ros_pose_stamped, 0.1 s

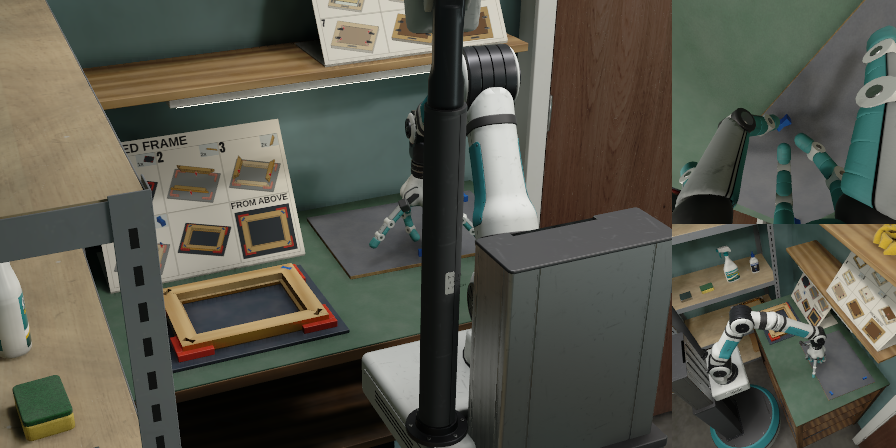R 586 -99 49, 0 0 -100, 97 -24 0, 28, tips 0 -22 147, 112 -37 129, 13 18 146, -13 17 146, -113 -37 129. Base. Camera -1056 694 976, 84 -31 -44, -35 -94 -2
pose: {position: {x: 0.5865, y: -0.0993, z: 0.0485}, orientation: {x: -0.789, y: -0.615, z: 0.000, w: 0.001}}
gripper: {position: 0.0277}
thumb: {thumb_x: 0.0000, thumb_y: -0.0220, thumb_z: 0.1467}
index: {index_x: 0.1124, index_y: -0.0365, index_z: 0.1292}
middle: {middle_x: 0.0130, middle_y: 0.0177, middle_z: 0.1465}
ring: {ring_x: -0.0126, ring_y: 0.0174, ring_z: 0.1465}
little: {little_x: -0.1129, little_y: -0.0370, little_z: 0.1291}
base: {forward: 0.0000, left: 0.0000, turn_left: 0.000}

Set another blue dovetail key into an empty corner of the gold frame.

pose: {position: {x: 0.5862, y: -0.0999, z: 0.0464}, orientation: {x: -0.789, y: -0.614, z: 0.000, w: 0.000}}
gripper: {position: 0.0279}
thumb: {thumb_x: 0.0000, thumb_y: -0.0221, thumb_z: 0.1467}
index: {index_x: 0.1125, index_y: -0.0365, index_z: 0.1292}
middle: {middle_x: 0.0132, middle_y: 0.0178, middle_z: 0.1464}
ring: {ring_x: -0.0127, ring_y: 0.0175, ring_z: 0.1465}
little: {little_x: -0.1133, little_y: -0.0364, little_z: 0.1284}
base: {forward: -0.0001, left: 0.0001, turn_left: 0.000}
